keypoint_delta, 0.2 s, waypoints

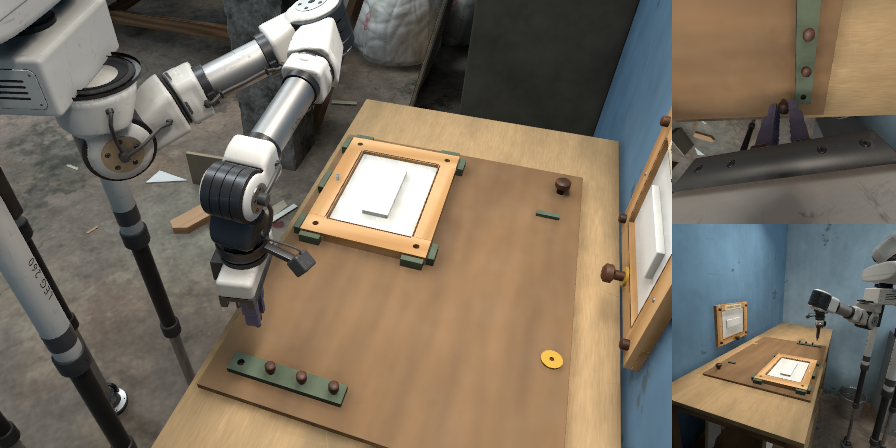R -130 650 519, 0 100 -1, -15 -1 -99, 14. Base. Camera 1594, -1 68 74, 100 2 0

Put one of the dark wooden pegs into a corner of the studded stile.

R571500599496500488500500516 B500499500
